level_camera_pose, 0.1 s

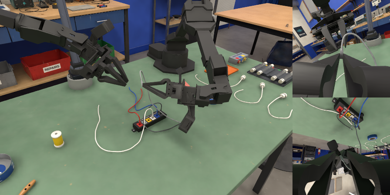R -59 297 526, 81 56 -18, 19 3 98, 20. L 6 307 510, -97 4 23, 22 47 86, 5. Camera 1268, 1 56 83, 100 -1 0
R485574382581556482519503598020 L501577377403504523522547586005

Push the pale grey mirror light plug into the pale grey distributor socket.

R492574383581556482519504598021 L505575377403490520517527595000
